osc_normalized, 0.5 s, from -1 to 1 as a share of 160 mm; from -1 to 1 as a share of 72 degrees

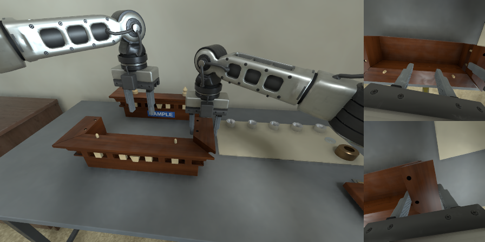R 511 -18 948, 0 1 -100, 0 -100 -1, 59. L 516 170 1012, 0 0 -100, -15 -99 0, 52. Base. Head 6 34. Camera 128 9 1239, 82 9 -56, 10 -99 0

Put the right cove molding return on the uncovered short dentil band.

[0.000, 0.001, -0.075, -0.007, 0.000, 0.000, 0.10, 0.000, 0.000, 0.000, 0.000, 0.000, 0.000, 0.05, 0.000, 0.000, 0.000, 0.000, 0.000]
